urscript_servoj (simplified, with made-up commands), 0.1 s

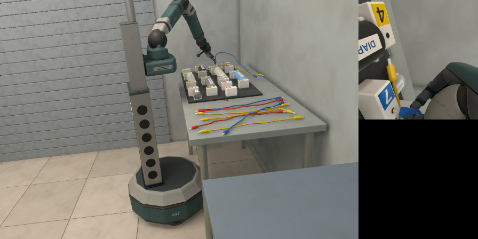R joints -43 50 99 -18 -52, 555 436 903, 60 -9 -80, 14 99 -1, 2, tips 15 35 124, 16 58 125, 6 45 63. Torso joints 686. Base. Camera -169 -1700 1371, 16 91 -39, 97 -22 -10
servoj([-0.7489, 0.8661, 1.7206, -0.3186, -0.9052])
rq_move(250)
set_thumb([0.015, 0.035, 0.124])
set_index([0.016, 0.058, 0.125])
set_middle([0.006, 0.045, 0.063])
set_torso([0.686])
set_base([0.000, 0.000, 0.0000])

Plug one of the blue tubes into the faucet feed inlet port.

servoj([-0.7501, 0.8803, 1.7135, -0.3215, -0.9191])
rq_move(255)
set_thumb([0.017, 0.053, 0.117])
set_index([0.019, 0.039, 0.117])
set_middle([0.006, 0.045, 0.062])
set_base([0.000, 0.000, 0.0001])
